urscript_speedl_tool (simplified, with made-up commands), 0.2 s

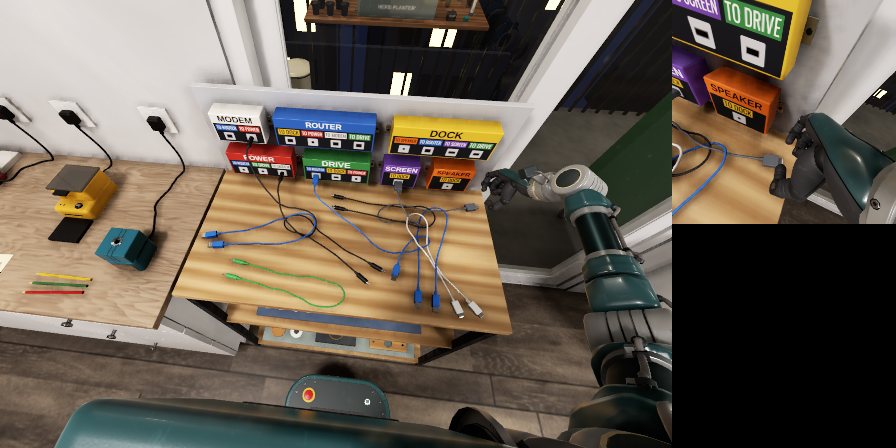R 410 608 474, -40 92 1, 7 2 100, 20, tips 17 23 106, 17 71 107, 7 44 74, -10 41 66, -22 39 59. Base. Head 6 57. Camera 664, 0 84 54, 100 0 0

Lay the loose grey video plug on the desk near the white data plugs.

speedl(in_tool([-0.051, 0.041, 0.036, 0.18, -0.02, -0.52]), a=5)
rq_move(201)
set_thumb([0.000, 0.000, 0.000])
set_index([0.000, 0.000, 0.000])
set_middle([0.000, 0.000, 0.000])
set_ring([0.000, 0.000, 0.000])
set_little([0.000, 0.000, 0.000])
set_base([0.000, 0.000, 0.00])
set_head([0.00, 0.00])
